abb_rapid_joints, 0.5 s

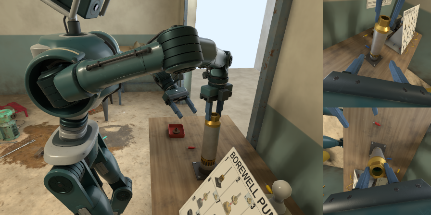R joints 111 17 -116 83 -67 74 121, 505 -69 267, 0 0 -100, 89 45 0, 40. L joints 55 54 -75 127 -132 36 22, 429 47 221, 45 -70 -55, -84 -54 0, 72. Torso joints 455. Base. Camera 267 -746 633, 6 90 -44, 100 -6 1
T_ROB_R: MoveAbsJ [111.1,17.2,-116.5,82.7,-66.6,74.2,120.7], vmax, fine, tool0;
T_ROB_R: g_MoveTo 39.9;
T_ROB_L: MoveAbsJ [55.0,53.9,-74.9,126.6,-132.1,36.2,21.7], vmax, fine, tool0;
T_ROB_L: g_MoveTo 72.0;
Set_torso [454.8];
Set_base [0.0,0.0,0.0];

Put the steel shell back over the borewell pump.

T_ROB_R: MoveAbsJ [113.6,15.5,-120.7,82.2,-63.2,71.8,151.0], vmax, fine, tool0;
T_ROB_R: g_MoveTo 0.4;
T_ROB_L: MoveAbsJ [55.0,53.8,-75.0,126.5,-132.1,36.2,21.7], vmax, fine, tool0;
